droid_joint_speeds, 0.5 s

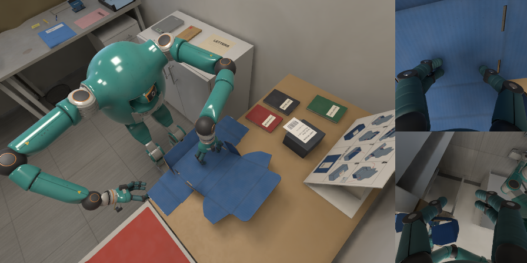R joints 103 99 -114 111 -18 32 -39, 438 -278 759, 17 71 -69, -95 -7 -31, 52, tips 0 -35 145, 12 34 147, -12 34 147. L joints 109 41 -73 83 -92 89 147, 552 35 819, 1 -1 -100, 16 99 -1, 67, tips 0 43 145, 12 -42 146, -12 -41 147. Torso joints 371. Base. Camera 909 -209 1678, -48 28 -83, 67 73 -14

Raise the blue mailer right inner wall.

[-0.11, -0.06, 0.08, -0.04, 0.28, 0.05, -0.22, 0.58, 0.000, 0.000, 0.000, 0.000, 0.000, 0.000, 0.000, 0.000, 0.000, 0.00, 0.00, 0.00, 0.00, 0.00, 0.00, 0.00, 0.59, 0.000, -0.003, 0.000, 0.000, 0.000, 0.000, 0.000, 0.000, 0.000, 0.001, 0.000, 0.000, 0.000]
